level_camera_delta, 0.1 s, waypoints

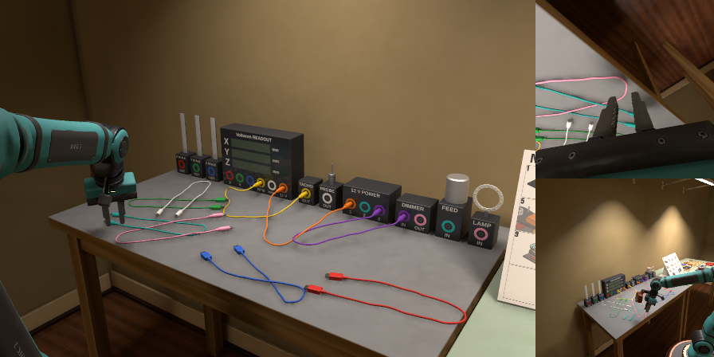R -388 490 1106, -12 94 32, -93 0 -36, 22. Camera 561, -1 34 94, 100 3 0

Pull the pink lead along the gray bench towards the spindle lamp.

R494525512500500500497
